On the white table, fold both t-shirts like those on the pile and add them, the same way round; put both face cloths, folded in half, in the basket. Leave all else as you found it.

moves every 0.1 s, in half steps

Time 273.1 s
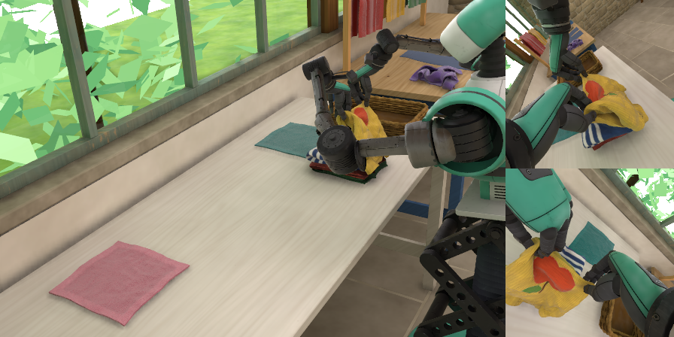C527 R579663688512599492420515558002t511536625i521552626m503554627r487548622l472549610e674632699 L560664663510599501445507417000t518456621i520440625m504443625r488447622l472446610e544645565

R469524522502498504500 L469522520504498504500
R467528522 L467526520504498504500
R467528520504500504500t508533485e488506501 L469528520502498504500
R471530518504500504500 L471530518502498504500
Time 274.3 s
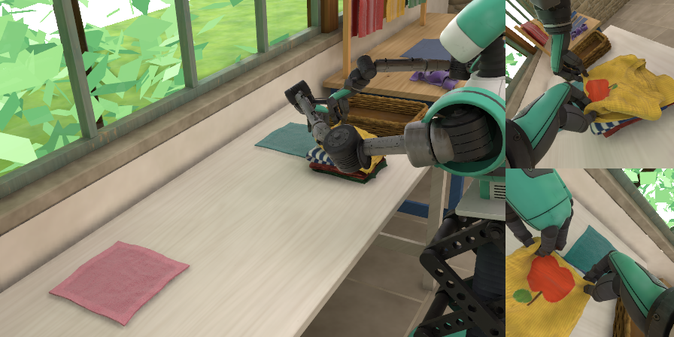C527 R562684700506600496417507556002t511536625i521552626m503554627r487548622l472549610e665639699 L543685673504600506447507415000t518456621i520440625m504443625r488447622l472446610e549648572

R485542511500498500500 L485542511
R489534509 L488534507
R494524506 L492522505500498500500
R498512504 L496512502
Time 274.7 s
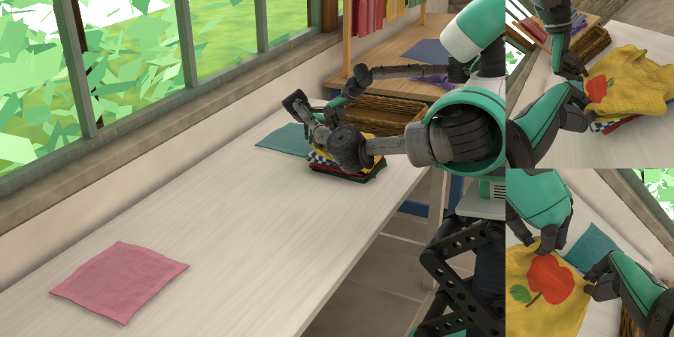C527 R560691701507600496417508555002t511536625i521552626m503554627r487548622l472549610e663642698 L541692675504600506448507415000t518456621i520440625m504443625r488447622l472446610e552649575

hold
R500498500
hold
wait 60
R500506500 L498504500
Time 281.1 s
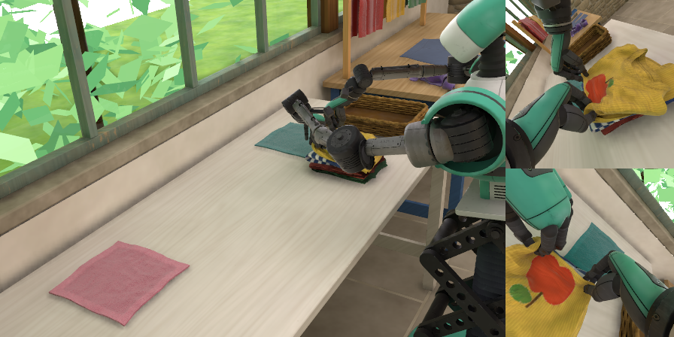C527 R560691701506600496417507555002t511536625i521552626m503554627r487548622l472549610e663642698 L541692675504600506448507415000t518456621i520440625m504443625r488447622l472446610e552650575

R498512502 L498512500
R498520502 L498520502
R498524502 L498524502
R500522502 L498520502
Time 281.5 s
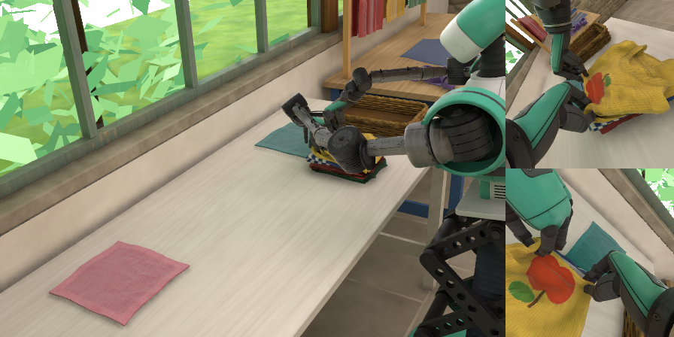C527 R559694702506600496417507555002t511536625i521552626m503554627r487548622l472549610e662643698 L541696675504600506448507415000t518456621i520440625m504443625r488447622l472446610e553651576

R500516502 L498516502i500517494
R498508504t507525490i498487494m502493496r500503500l499503500 L496508498t500487495i500513496m500505498r500498500l500498500
R496502504t505513496i499497498m501497497r500505500l500505500 L494502494t498501500i500505498m500500499r500494500l500495500
R494500506t504499500i500507500m501505499r501508499l500511500 L493500490t497515502i500495499m500492500r500488500l500490500
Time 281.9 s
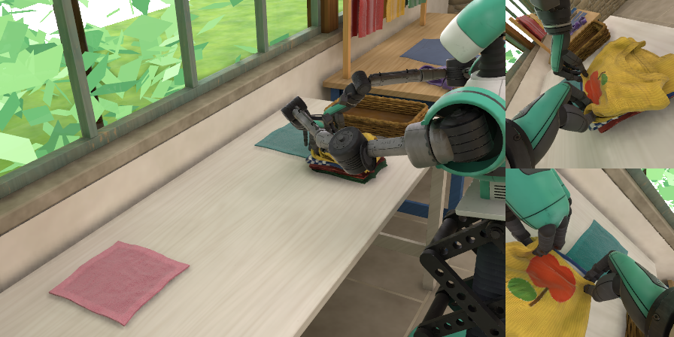C527 R559696702506600496417507555003t511536624i520553626m504555627r487550622l472550610e662644697 L540698675504600506448507415000t518456622i521440626m504442625r488446622l472445610e553651576

R494500506t504502500i501502499m500500499l500506500 L495500490t497511503i501500500m500498500r500494500l500494500
R494500504t503496500i501506498m500505499r500508500l500509500 L495500492t498515502i501493500m500494500r500493500l501493500
R494498502t502490499i500511498m500511499r500512500l499510500 L497498492t500511501i500491500m500493500r500492500l501492500
R496498502t502486499i500516498m501514499r500512500l499512500 Lt500507500i500490500l500492500
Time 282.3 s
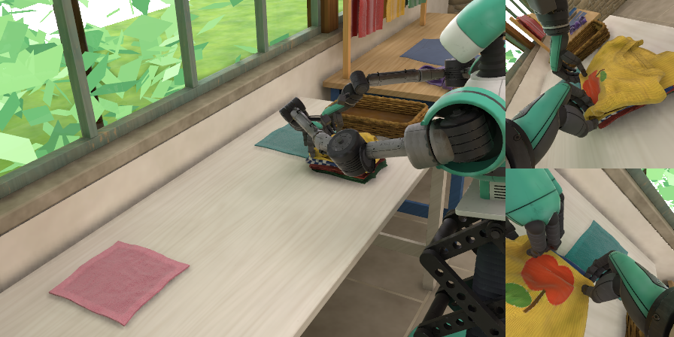C527 R558697703506600496417507555010t515534625i521560625m504560625r488559621l472561610e660644697 L539698673504600506448507415019t514471625i521436625m504436625r487436622l473435610e552652574

Rt501487499i500509500m500508500l501508500 Li500494500
Rt500490499i500502501l501505499 L500500500i500499500
Li500502500
Rt499502501m500499500l500501500
